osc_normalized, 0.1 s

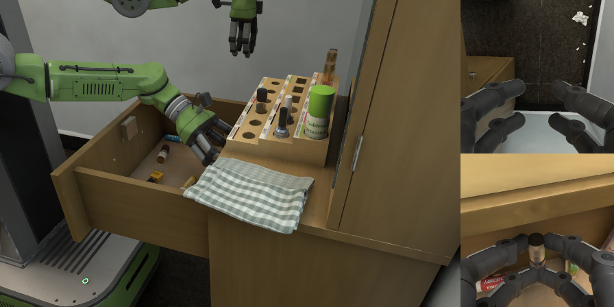R 544 -10 104, 84 -22 -49, -26 -97 0, 10, tips 18 -13 146, 18 12 146, -18 5 145, -18 -5 145. L 452 371 211, 0 0 -100, -1 100 0, 23, tips 19 20 146, 18 -19 146, -18 -19 147, -18 20 147. Base. Camera 725 -613 564, -24 78 -57, 95 30 1

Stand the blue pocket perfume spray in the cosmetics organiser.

[-0.083, 0.055, 0.107, -0.001, 0.036, 0.002, 1.00, 0.000, 0.000, 0.000, 0.000, 0.000, 0.000, 0.000, 0.000, 0.000, 0.000, 0.000, 0.000, 0.000, 0.000, 0.000, 0.000, 0.000, 0.000, 0.63, 0.000, 0.000, 0.000, 0.000, 0.000, 0.000, 0.000, 0.000, 0.000, 0.000, 0.000, 0.000, 0.000, 0.000, 0.000]
